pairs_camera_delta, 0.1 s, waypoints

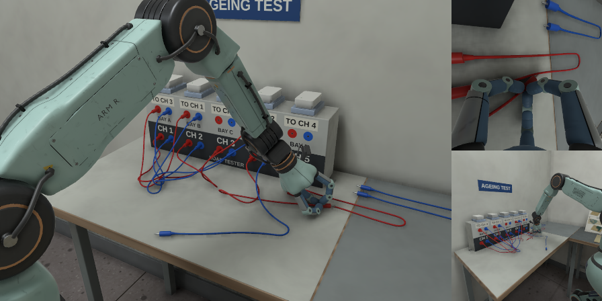R 242 140 942, 63 70 33, 36 11 -93, 5, tips 0 -13 132, 8 4 130, -8 6 131. Base. Camera 546, -3 -90 -43

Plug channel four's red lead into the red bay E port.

position x=+1 y=+7 z=+0 rotation rx=-0.9 ry=-0.2 rz=-0.3 grip=-5 thumb thumb_x=+0 thumb_y=+4 thumb_z=-2 index index_x=-3 index_y=-1 index_z=-1 middle middle_x=+3 middle_y=-3 middle_z=-2 | base forward=+0 left=+0 turn_left=+0.0
